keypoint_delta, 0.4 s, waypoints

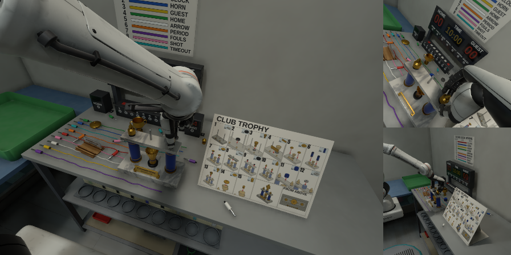R -38 430 471, 1 100 0, -6 0 100, 31, tips 21 40 177, 34 93 178, 9 93 178, -14 57 93, -30 56 84. Base. Camera 634, 5 62 78, 100 -8 0

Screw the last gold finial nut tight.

R502501501529500506469500493t500500500i500501500m500501500r500500500l500500500 B500500500
